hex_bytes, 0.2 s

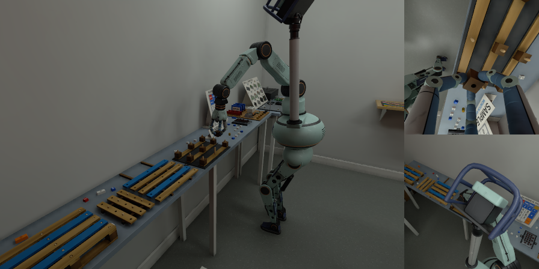R 88 504 1309, -5 100 7, -73 -9 68, 27, tips 0 -18 145, 20 11 145, -20 10 145. Base. Camera 1433, -1 37 93, 100 2 0

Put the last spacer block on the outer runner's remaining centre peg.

9AD72989A7D77EA679EBF800800800800800800800800800800800800
